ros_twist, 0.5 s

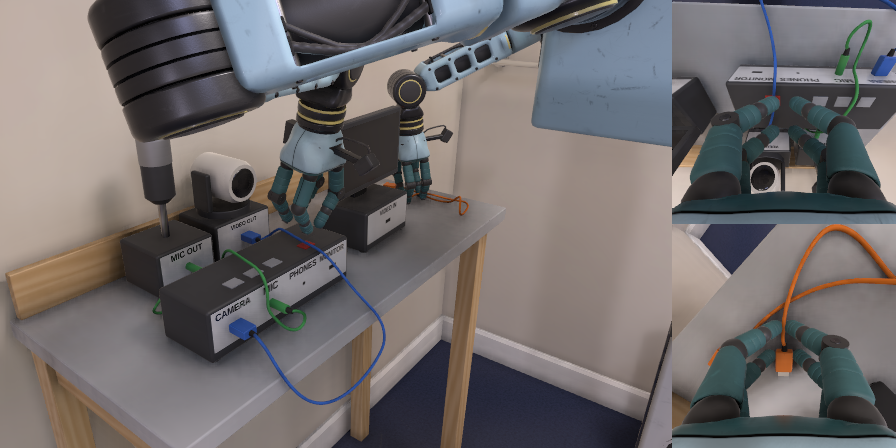R 462 -281 17, -8 -9 -99, -77 64 0, 1, tips 18 -9 132, 19 8 132, -19 18 131, -19 -18 131. L 386 158 129, 21 0 -98, -1 100 0, 9, tips 18 13 131, 19 -12 131, -19 -13 131, -19 13 131. Base. Camera -66 675 417, 56 -73 -40, -79 -61 0

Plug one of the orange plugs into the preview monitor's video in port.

right_twist: {linear: {x: 0.000, y: 0.000, z: 0.000}, angular: {x: 0.00, y: 0.00, z: 0.00}}
right_gripper: {position: 0.000}
right_thumb: {thumb_x: 0.002, thumb_y: 0.053, thumb_z: -0.040}
right_index: {index_x: 0.000, index_y: -0.077, index_z: -0.067}
right_middle: {middle_x: 0.000, middle_y: -0.083, middle_z: -0.054}
right_ring: {ring_x: 0.000, ring_y: 0.082, ring_z: -0.054}
left_twist: {linear: {x: 0.000, y: 0.000, z: 0.000}, angular: {x: 0.00, y: 0.00, z: 0.00}}
left_gripper: {position: 0.010}
left_thumb: {thumb_x: 0.000, thumb_y: 0.000, thumb_z: 0.000}
left_index: {index_x: 0.000, index_y: 0.000, index_z: 0.000}
left_middle: {middle_x: 0.000, middle_y: 0.000, middle_z: 0.000}
left_ring: {ring_x: 0.000, ring_y: 0.000, ring_z: 0.000}
cmd_vel: {linear: {x: 0.000, y: 0.000}, angular: {z: 0.000}}
